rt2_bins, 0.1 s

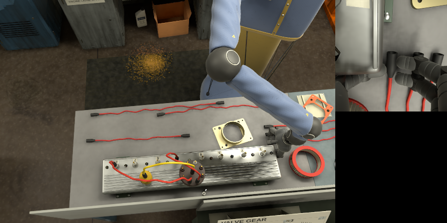R 631 233 10, -18 -9 -98, -89 -41 20, 14, tips 0 -19 159, 15 17 160, -15 18 160. Base. Camera 1197 -87 1350, -38 -17 -91, -35 94 -3

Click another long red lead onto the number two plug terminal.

0 128 128 126 128 128 128 241 128 128 128 128 128 128 128 127 128 128 128 128
